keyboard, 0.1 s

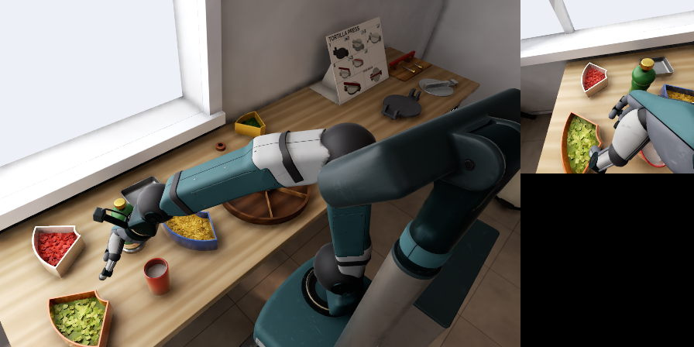R -295 697 400, -42 69 -59, -32 49 81, 36, tips 16 10 119, 16 78 110, 6 44 74. Camera 1645, 5 69 72, 100 -7 0

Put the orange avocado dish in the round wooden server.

> a2 f7 s7 k5 e6 x10 thumb 0 4 -1 index 0 2 0
